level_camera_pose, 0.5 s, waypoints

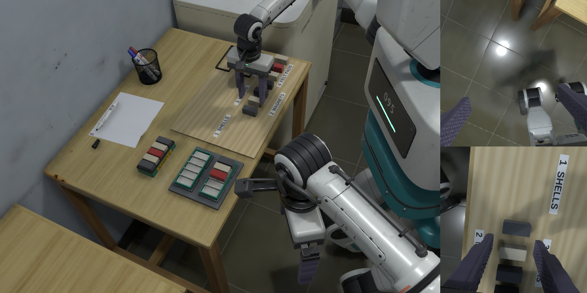R 2 963 942, 0 100 -1, -89 0 46, 59. L 64 736 340, 0 100 0, -13 0 99, 128. Base. Camera 1036, -8 79 61, 99 10 0
R500741486500600499411500546059 L516684335500600500487500599128 B500500500

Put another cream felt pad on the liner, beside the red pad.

R503745492500600500411500546059
